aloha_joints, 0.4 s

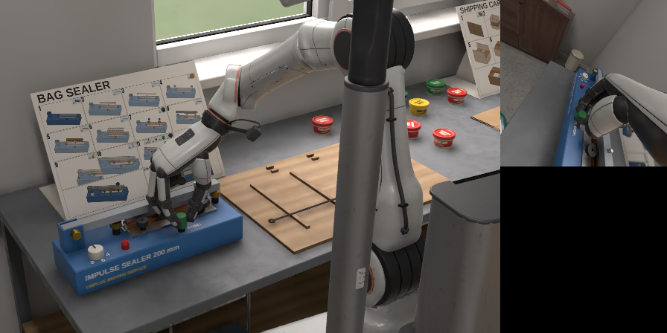R joints -7 7 117 27 70 -121, 482 200 99, -4 4 -100, 9 100 3, 10, tips 21 49 176, 34 80 178, 8 81 177, -14 61 80, -31 59 72. Torso joints 389. Base. Camera -729 631 887, 80 -39 -47, -43 -90 1
[-0.125, 0.115, 2.033, 0.471, 1.217, -2.119, 0.07, 0.021, 0.049, 0.176, 0.034, 0.080, 0.178, 0.008, 0.081, 0.177, -0.014, 0.061, 0.080, -0.031, 0.059, 0.072, 0.389, 0.000, 0.000, 0.000]

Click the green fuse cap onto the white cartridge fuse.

[-0.126, 0.110, 2.027, 0.456, 1.227, -2.106, 0.00, 0.024, 0.078, 0.166, 0.031, 0.066, 0.172, 0.008, 0.067, 0.171, -0.014, 0.062, 0.079, -0.031, 0.059, 0.072, 0.388, 0.000, 0.000, 0.000]
